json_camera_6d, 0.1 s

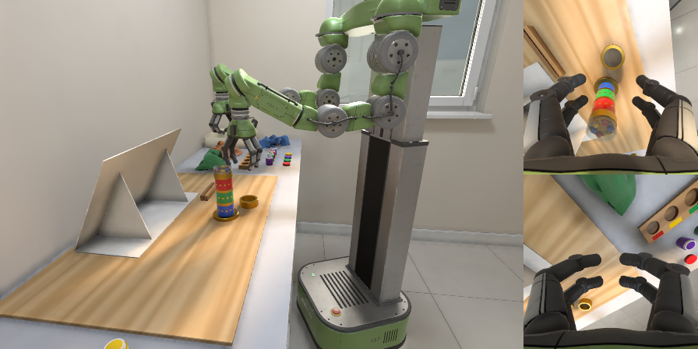R -168 -186 1279, 2 94 34, 75 -24 62, 22, tips 18 -19 130, 18 19 130, -18 19 130, -18 -19 131. L -65 -38 948, 1 94 34, 84 18 -52, 71, tips 19 44 146, 18 -43 146, -18 -44 146, -18 43 146. Base. Camera 1260, -2 -94 -34
{"right": {"position": [-0.168, -0.186, 1.279], "rotation": [-0.662, -0.241, 0.710, 0.749, -0.240, 0.617], "gripper": 0.022, "thumb": [0.018, -0.019, 0.130], "index": [0.018, 0.019, 0.130], "middle": [-0.018, 0.019, 0.130], "ring": [-0.018, -0.019, 0.131]}, "left": {"position": [-0.065, -0.038, 0.948], "rotation": [0.545, -0.291, 0.786, 0.838, 0.178, -0.515], "gripper": 0.071, "thumb": [0.019, 0.044, 0.146], "index": [0.018, -0.043, 0.146], "middle": [-0.018, -0.044, 0.146], "ring": [-0.018, 0.043, 0.146]}, "base": [0.000, 0.000, 0.000]}

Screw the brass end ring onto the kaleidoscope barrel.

{"right": {"position": [-0.169, -0.185, 1.279], "rotation": [-0.662, -0.242, 0.710, 0.749, -0.240, 0.617], "gripper": 0.022, "thumb": [0.018, -0.019, 0.131], "index": [0.018, 0.019, 0.130], "middle": [-0.018, 0.019, 0.131], "ring": [-0.018, -0.019, 0.131]}, "left": {"position": [-0.051, 0.006, 0.980], "rotation": [0.370, -0.328, 0.869, 0.929, 0.109, -0.354], "gripper": 0.071, "thumb": [0.019, 0.044, 0.146], "index": [0.018, -0.044, 0.146], "middle": [-0.018, -0.044, 0.146], "ring": [-0.018, 0.044, 0.146]}, "base": [0.000, 0.000, 0.000]}
